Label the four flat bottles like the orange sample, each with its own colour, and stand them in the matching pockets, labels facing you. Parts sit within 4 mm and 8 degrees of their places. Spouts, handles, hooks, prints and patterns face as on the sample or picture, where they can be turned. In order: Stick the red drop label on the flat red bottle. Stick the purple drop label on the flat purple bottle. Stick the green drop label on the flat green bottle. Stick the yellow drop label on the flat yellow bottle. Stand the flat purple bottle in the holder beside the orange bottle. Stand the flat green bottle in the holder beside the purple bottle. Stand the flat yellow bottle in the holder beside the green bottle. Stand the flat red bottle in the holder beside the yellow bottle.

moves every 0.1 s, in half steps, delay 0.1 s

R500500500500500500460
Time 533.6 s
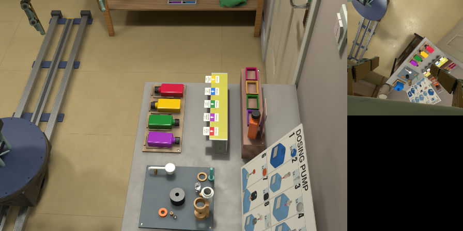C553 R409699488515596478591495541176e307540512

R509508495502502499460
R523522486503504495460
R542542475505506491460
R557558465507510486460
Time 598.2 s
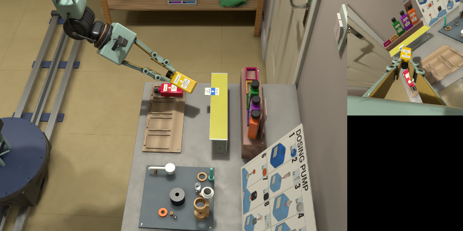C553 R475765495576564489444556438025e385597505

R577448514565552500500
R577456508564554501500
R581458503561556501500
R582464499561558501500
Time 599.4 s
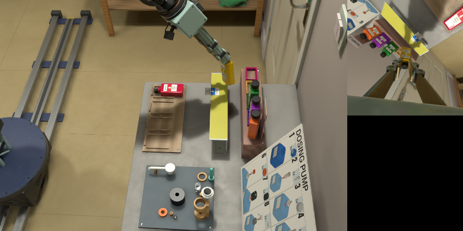C553 R522746492557582497460531586025e385597503

R585506468540552501500
R579508473533544499500
R566512479523534496500
R548514486516522494500
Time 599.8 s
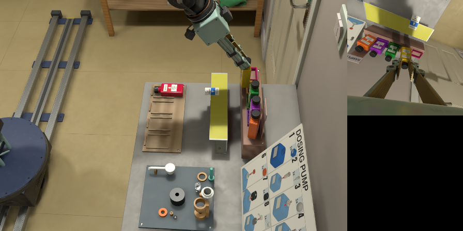C553 R539747485552585499494505600025e394611499

R526506494
hold
hold
R497500500500502500500
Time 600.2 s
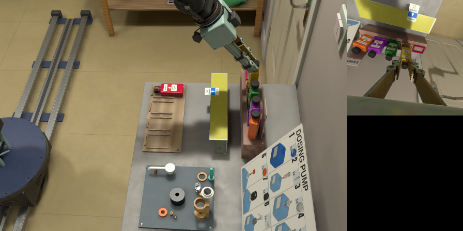C553 R544748484555584500500500600025e397617497

hold
hold
R500502500
R498510501
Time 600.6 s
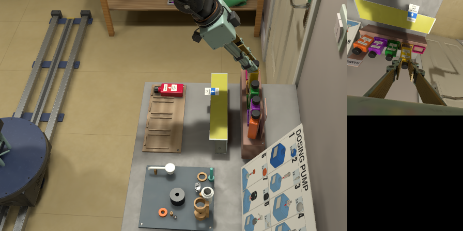C553 R544748484554584499501500600025e397617498

R498518501
R498524501
R500524500
R500522500
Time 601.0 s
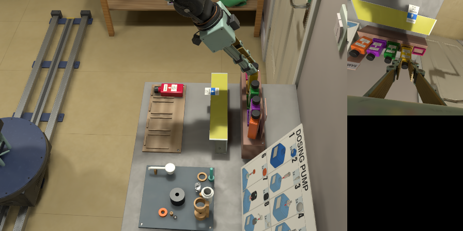C553 R543752484554584499501500600025e398618498

R500518500
R500512500
hold
hold
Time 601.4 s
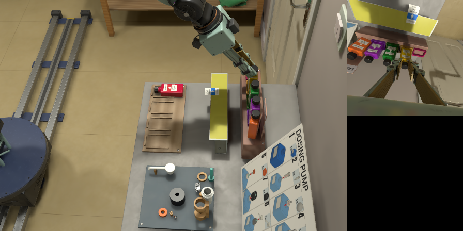C553 R543755484555584499501500600025e399620497

R500502500500500500513
hold
hold
hold
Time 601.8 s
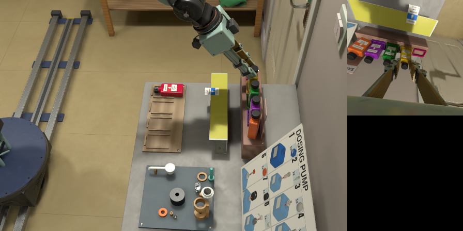C553 R543755484555584499501500600038e399620497

hold
R488480502497496500500
R473462502493490498500
R451454507482478497500
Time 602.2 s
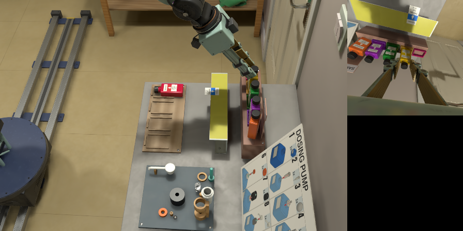C553 R542753485555583499499501600038e398619498

R435470510469464494500
R426496518456450495500
R422510519451444494500
R427522519451444497500
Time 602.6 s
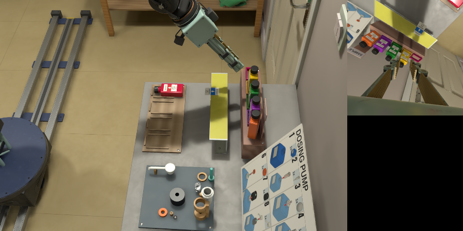C553 R529748487560580496473526593038e390605500

R433520517453448497500
R433520514453448497500
R429522512451448497500
R428524516448448497500
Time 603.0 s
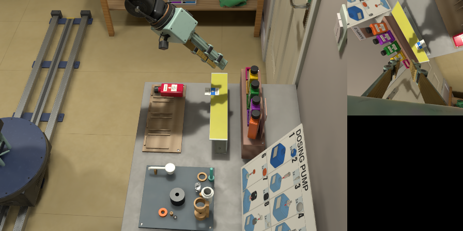C553 R515752490566575493444556562038e385598504

R424528519443446498500
R420534520439442499500
R417538520436442499500
R417544520436442499500
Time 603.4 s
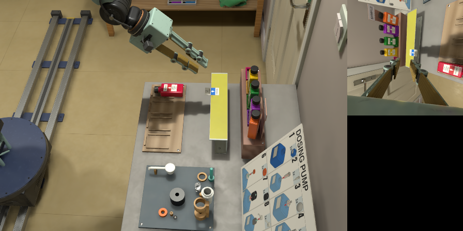C553 R498758494572568491432573508038e384595506

R419550518436442499500
R418554517435444497500
R419558518435444497500
R417564520433444498500
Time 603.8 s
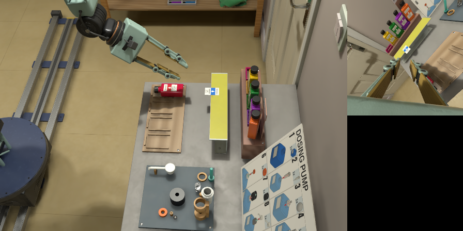C553 R481768498578562491443564448038e387599507

R419566518433446498500
R419570518435448497500
R428566516443456498500
R441558513452462499500
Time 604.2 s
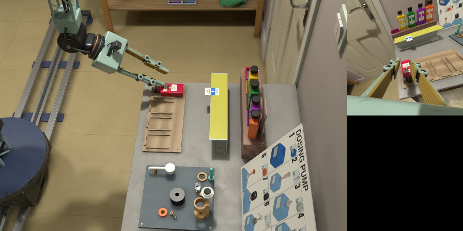C553 R464781502582557494473530409038e395612507

R458544512465472498500
R471532506476482499500
R484516503489492499500
hold
